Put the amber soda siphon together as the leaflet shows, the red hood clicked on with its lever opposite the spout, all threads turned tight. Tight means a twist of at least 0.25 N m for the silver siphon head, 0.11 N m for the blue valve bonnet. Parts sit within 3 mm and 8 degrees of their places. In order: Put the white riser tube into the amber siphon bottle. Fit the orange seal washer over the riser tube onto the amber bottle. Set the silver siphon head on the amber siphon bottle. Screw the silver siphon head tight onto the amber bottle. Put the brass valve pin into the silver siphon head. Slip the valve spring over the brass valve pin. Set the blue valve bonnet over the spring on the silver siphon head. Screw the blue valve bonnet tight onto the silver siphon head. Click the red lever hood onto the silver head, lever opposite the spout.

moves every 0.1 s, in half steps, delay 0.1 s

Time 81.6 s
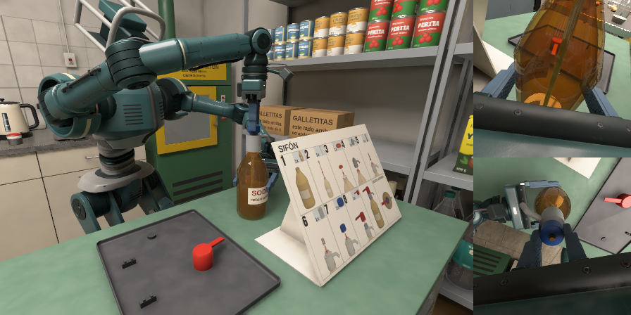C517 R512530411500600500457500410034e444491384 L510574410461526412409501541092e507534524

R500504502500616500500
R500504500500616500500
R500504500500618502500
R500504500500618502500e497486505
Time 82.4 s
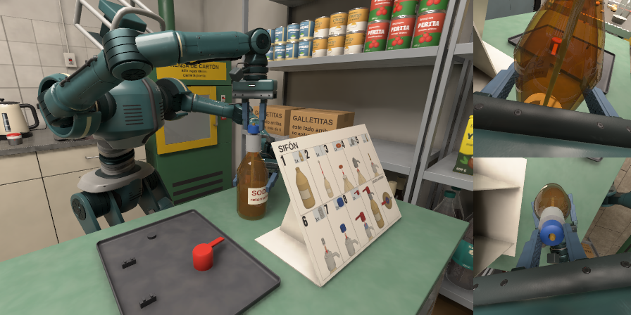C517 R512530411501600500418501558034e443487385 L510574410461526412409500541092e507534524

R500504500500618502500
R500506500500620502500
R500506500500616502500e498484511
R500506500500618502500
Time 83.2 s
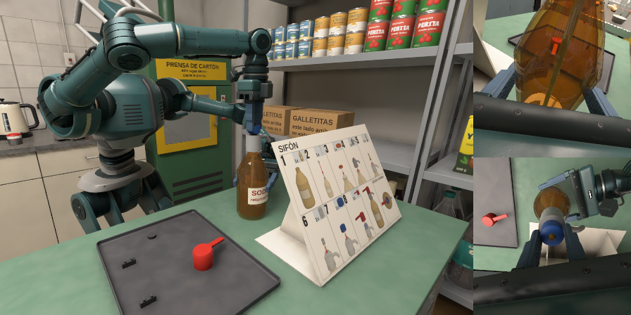C517 R512530411501600499571500571034e442481388 L510574410461526412409500541092e506534524

R500506500500616502500
R498506500498618502500
R498506500498618502500
R498508500498616502500e495484515
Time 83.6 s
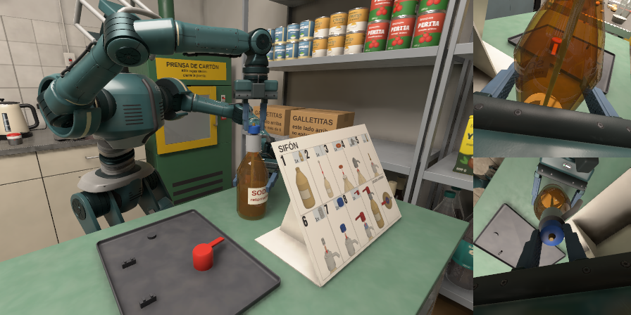C517 R512530411500600499600500492034e441478390 L510574410461526412409500541092e507534524

R498508500498618502500e493482518
R498508500498608502500e497486515
R498508500500568502500e498492511
R498508500500526502500e501498504
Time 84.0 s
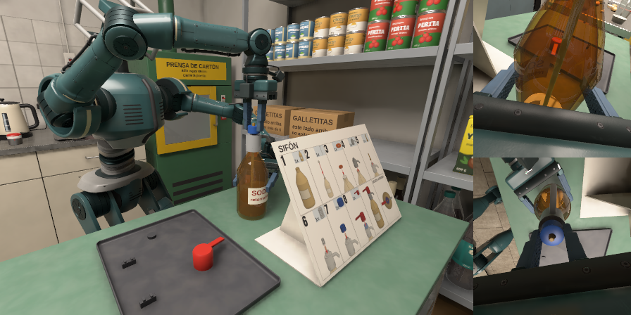C517 R512530411501600500563500423034e440475393 L510574410461526412409500541092e507534524

hold
hold
R498508500500500502510
hold
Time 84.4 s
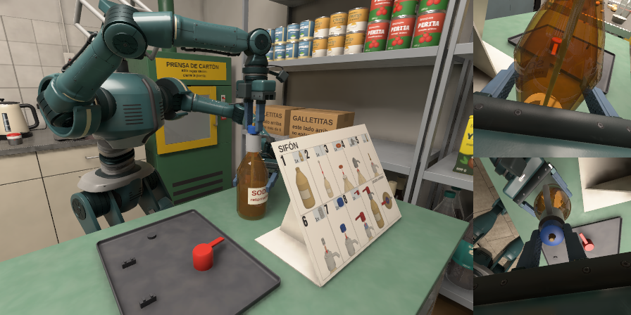C517 R512530411501600500559500419034e440475393 L510574410461526412409500541092e506534524

R500504500
hold
R500498500500492500500
R500500500500454500500
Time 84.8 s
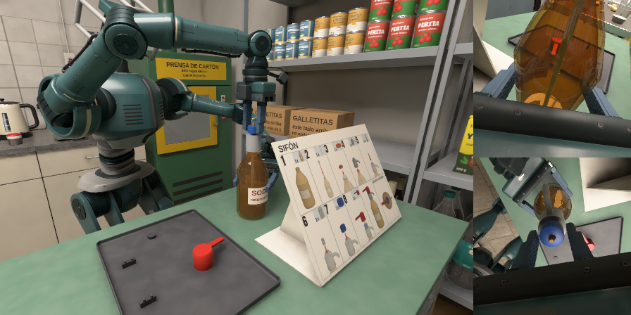C517 R512531411500600500560500420044e440475393 L510574410461526412409500541092e506534524

R500500500500414500500
R500500500500396500500
R502498500500392500500
R502498500502388500500
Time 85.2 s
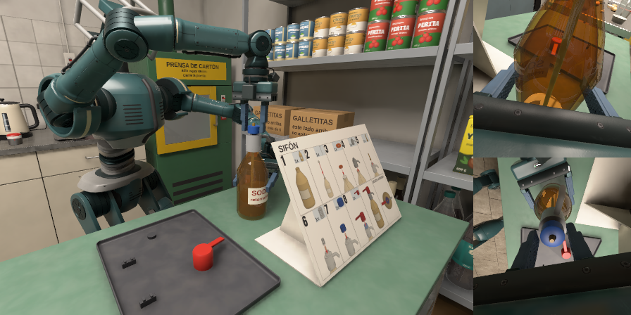C517 R512531411500600499596500471044e441478391 L510574410461526412409500541092e507534524

R502500500502390500500
R500500498500390498500
R500500500500390498500
R500500502500392500500
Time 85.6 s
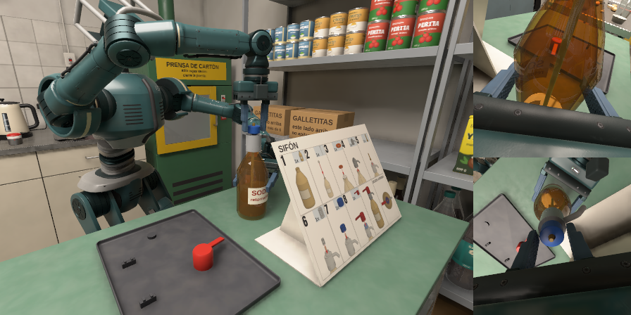C517 R512531411500600499586500551044e442481388 L510574410461526412409500541092e507534524

R500500500500392500500
R500500500500392500500e501508496
R500500500502390500500
R500498502502390500500
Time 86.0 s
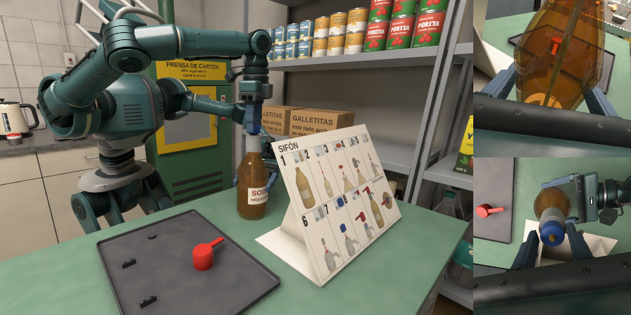C517 R512531411500600499522501598044e442484387 L510574410461526412409500541092e507534524

R502500500500392500500
R500500502500388500500
R500500502500388500500
R500500500500390500500
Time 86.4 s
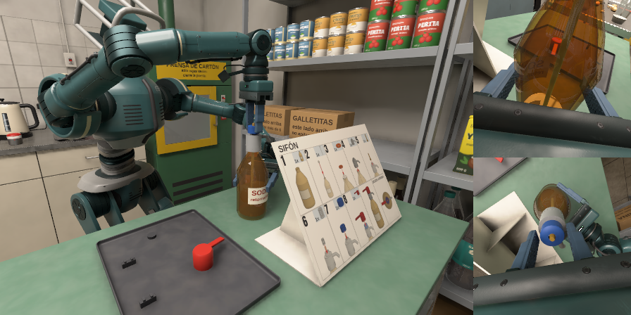C517 R512531411500600499443501582044e443487385 L510574410461526412409500541092e507534524

R500500500500390500500
R500500500502390500500e499504496
R500498500502390500500
R500498500500392498500
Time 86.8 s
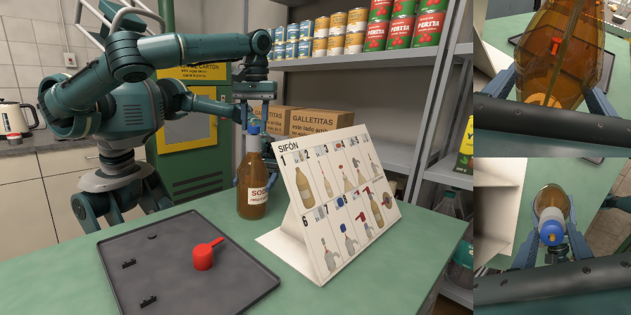C517 R512531411501600500401501513044e444488385 L510574410461526412409500541092e507534524

R500500500500400498460
R498500500500436500460
R500500500500476502460
R500500500500496500467
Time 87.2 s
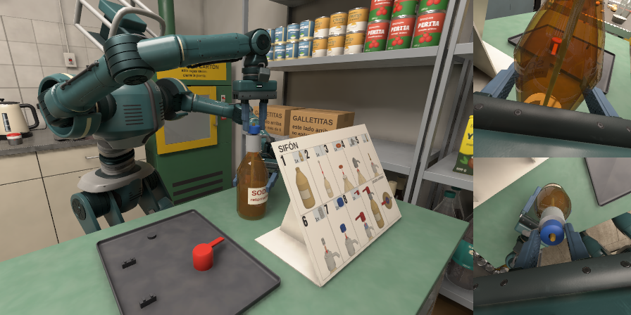C517 R512531411501600500410501456034e444490384 L510574410461526412409500541092e507534524

R500500500500508500500
R500500500500548500500
R500500500500588500500
R500500500500606502500
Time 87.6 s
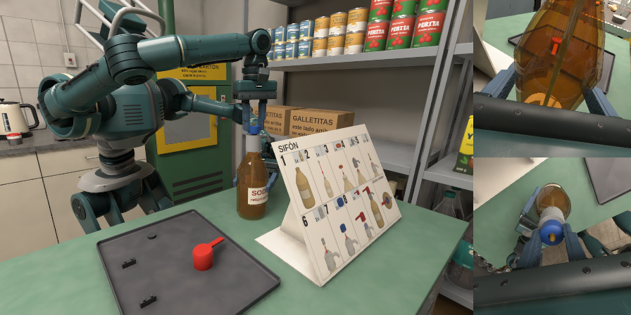C517 R512531411501600500402501478033e444489384 L510574410461526412409500541092e507534524

R500502500500612502500
R500502500500614502500
R500502500500610502500e498484509
R500502500500610502500
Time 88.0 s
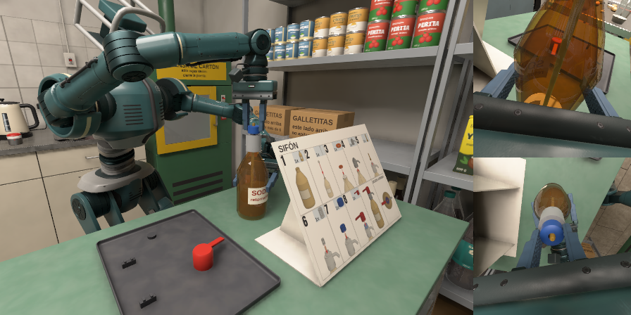C517 R512531411501600499418501558033e443487385 L510574410461526412409500541092e507534524

R500502500500610502500
R500502500500612502500
R500502500500614502500
R500502500500610502500
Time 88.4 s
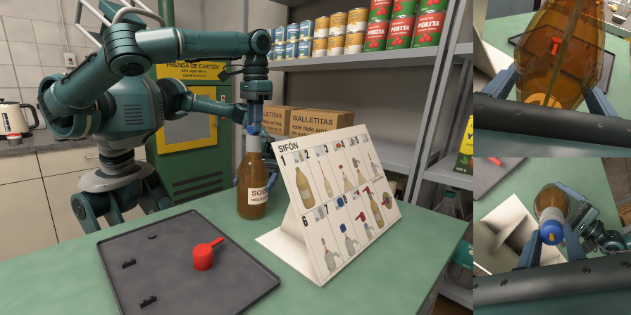C517 R512531411501600499488501599033e443484387 L510574410461526412409500541092e507534524

R498502500500610500500
R498502500500612500500
R500502500500610500500e496484511
R500502500500612502500
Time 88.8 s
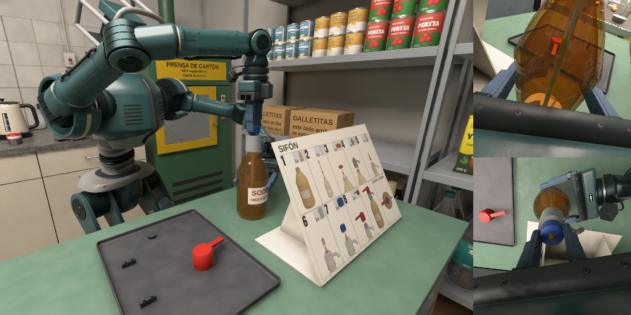C517 R512531411501600499565500576033e442481388 L510574410461526412409501541092e507534524

R498502500500612502500
R498504500498612500500
R498504500498610500500
R498504500498610502500
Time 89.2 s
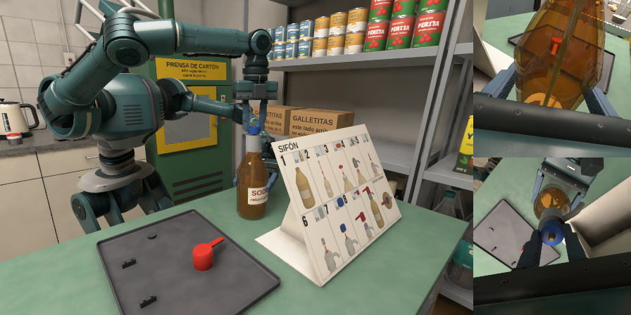C517 R512531411500600499600500502033e441479390 L510574410461526412409501541092e507534524

R498504500500612502500
R498504500500610502500
R498504500498602502510e497484517
R498504500500566502500
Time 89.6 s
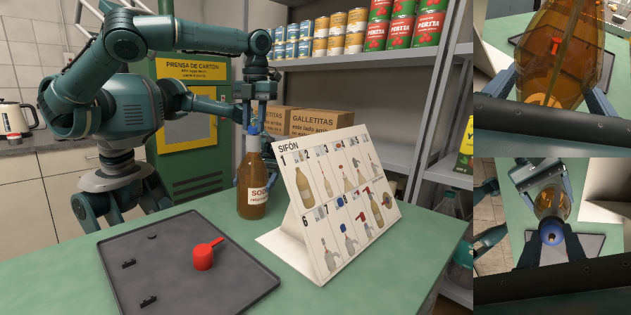C517 R512531411500600500569500428033e440476393 L510574410461526412409500541092e507534524

hold
hold
hold
hold
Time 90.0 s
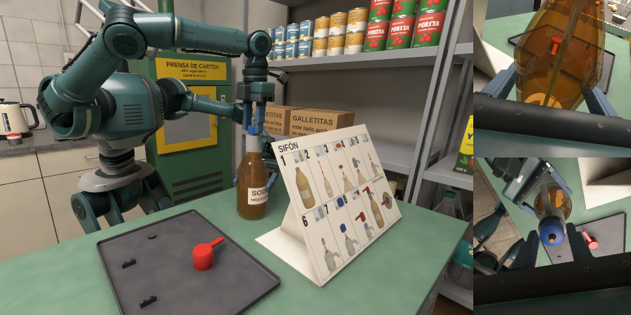C517 R512531411500600500554500416043e440475393 L510574410461526412409500541092e506533524

R502500500500454500500
R502500500500408500500
R500500500500392500500
R500500500500392498500
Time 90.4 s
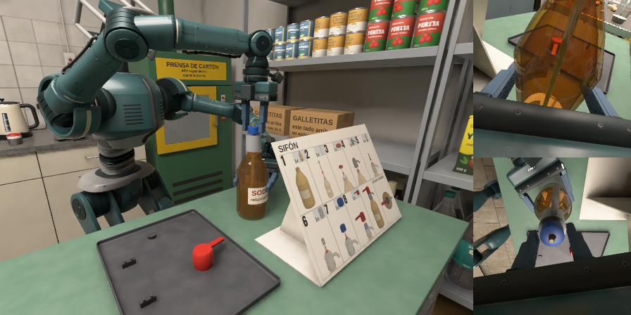C517 R512531411499600500589500455043e441477391 L510574410461526412409500541092e506533524

R500500500500390500500
R502500500502390500500
R502500500502390500500
R500500500500390500500
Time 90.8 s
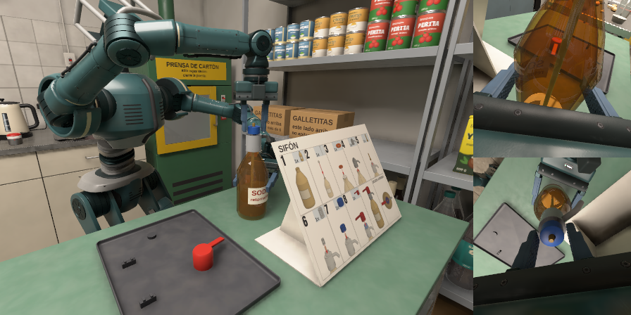C517 R512531411500600499594500535043e442481388 L510574410461526412409500541092e506533524

R500498502500390500500e501508496
R500500500500390500500
R500500500502388500500
R502500500502390500500
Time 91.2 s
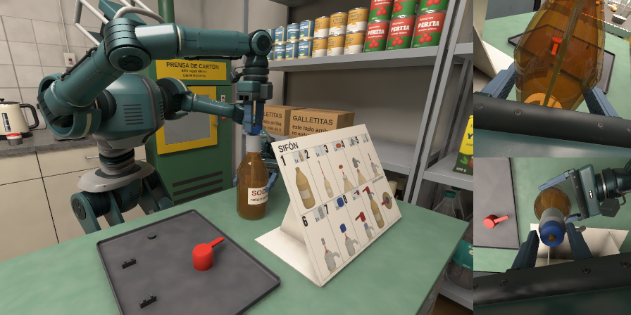C517 R512531411500600499537501593043e442483387 L510574410461526412409500541092e506533524

R502500500500392498500
R500500500500392498500
R498500502500390500500
R500500502500390500500
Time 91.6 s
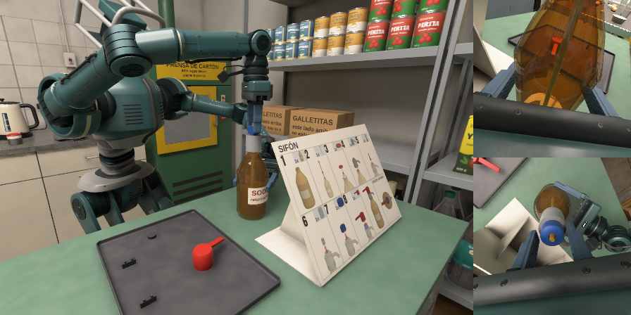C517 R512531411501600499458501591043e443486385 L510574410461526412409500541092e506534524

R500500500502388500500e502506498
R500500500502390500500
R500498500500392500500
R500500500500390500500
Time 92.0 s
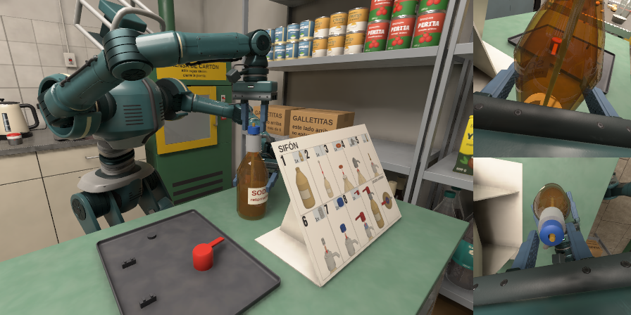C517 R512531411501600500405501531043e443488385 L510574410461526412409500541092e507534524

R500500500500388500500
R500500500500398500460
R500500500500436500460
R500500500500478500460
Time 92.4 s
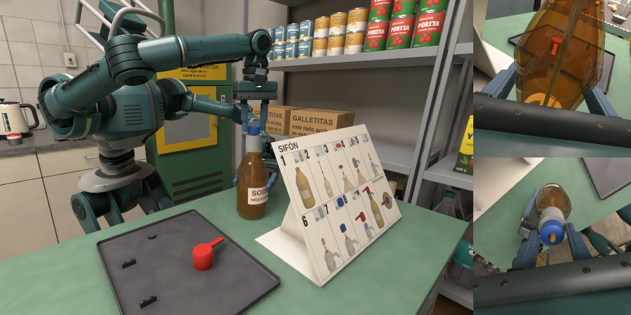C517 R512531411500600500407500463034e444490384 L510574410461526412409500541092e507534524

R500500500
R500500500500508500500
R500500500500546500500
R500500500500586500500
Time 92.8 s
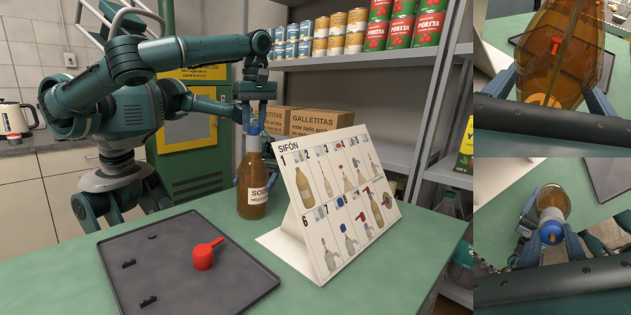C517 R512531411501600500403500476033e444490384 L510574410461526412409500541092e507534524

R500500500500604500500
R500500500500608500500e497484505
R500500500500612500500
R500500500500610500500
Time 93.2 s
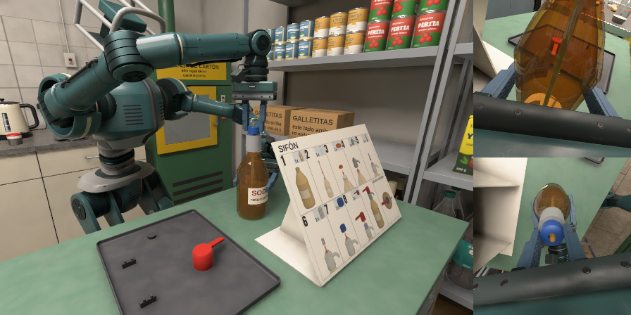C517 R512531411501600500415501552033e443487385 L510574410461526412409500541092e507534524

R500502500500610502500
R500502500498608502500
R500502500498610502500
R500502500500610500500
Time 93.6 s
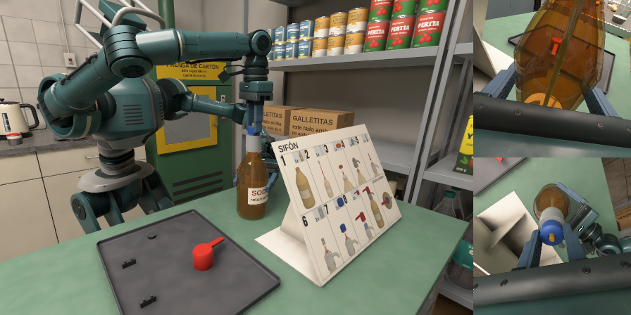C517 R512531411501600499480501598033e443486386 L510574410461526412409500541092e507534524

R500502500500612500500e495482507
R500502500500610500500
R498502500498610500500
R498502500500608502500
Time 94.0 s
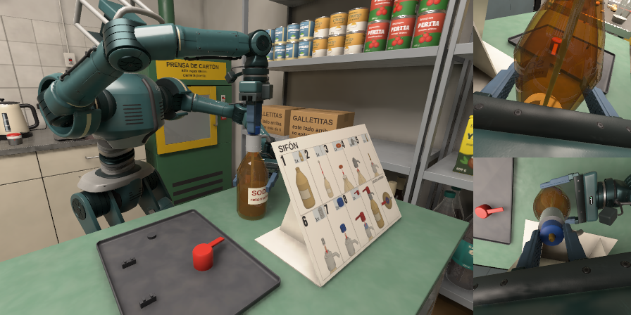C517 R512531411501600499559500581033e442482387 L510574410461526412409501541092e506534524

R498502500500610502500
R498502500498612502500
R498502500498612502500
R498502500500610502500
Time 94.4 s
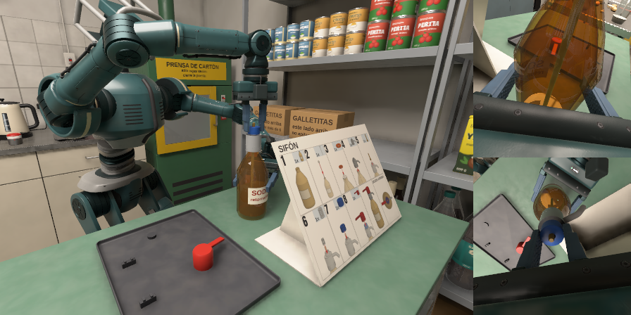C517 R512531411501600499599500511033e441480389 L510574410461526412409500541092e507533524

R498504500500610502500
R498504500498610502500e498484519
R498504500498610502500
R498504500500602502510
